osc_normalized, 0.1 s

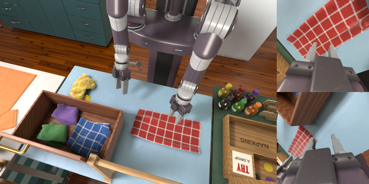R 353 -171 922, 44 7 -90, -58 -74 -34, 56. L 416 131 880, 27 -4 -96, -68 -71 -16, 42. Base. Camera 810 39 1657, -53 -14 -84, -27 96 1

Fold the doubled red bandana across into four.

[-0.014, -0.034, 0.012, -0.026, 0.004, 0.013, -0.19, 0.024, -0.066, -0.003, -0.017, 0.039, 0.083, 0.11, 0.000, 0.000, 0.000]
